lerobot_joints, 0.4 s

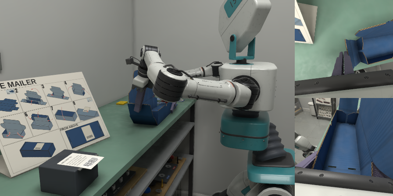R joints 94 60 -103 89 -32 62 -81, 488 -162 881, -1 82 -57, 100 1 0, 124. L joints 106 53 -83 112 -83 84 61, 479 173 963, 31 -22 -93, -3 -97 22, 3. Torso joints 241. Base. Camera 20 1237 1249, 35 -91 -20, -93 -36 -1
{"right_j1.pos": 94.3, "right_j2.pos": 60.0, "right_j3.pos": -102.7, "right_j4.pos": 89.4, "right_j5.pos": -32.4, "right_j6.pos": 61.8, "right_j7.pos": -80.8, "right_grip.pos": 97, "left_j1.pos": 105.9, "left_j2.pos": 52.7, "left_j3.pos": -83.2, "left_j4.pos": 111.7, "left_j5.pos": -83.0, "left_j6.pos": 84.0, "left_j7.pos": 61.1, "left_grip.pos": 3, "t1.pos": 240.8, "forward.pos": 0.0, "left.pos": 0.0, "turn_left.pos": 0.0}

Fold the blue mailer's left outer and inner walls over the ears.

{"right_j1.pos": 94.4, "right_j2.pos": 59.9, "right_j3.pos": -102.8, "right_j4.pos": 89.5, "right_j5.pos": -32.6, "right_j6.pos": 61.7, "right_j7.pos": -80.6, "right_grip.pos": 96, "left_j1.pos": 101.8, "left_j2.pos": 53.3, "left_j3.pos": -79.5, "left_j4.pos": 110.5, "left_j5.pos": -78.8, "left_j6.pos": 75.8, "left_j7.pos": 57.8, "left_grip.pos": 61, "t1.pos": 240.8, "forward.pos": -0.1, "left.pos": 0.0, "turn_left.pos": 0.0}
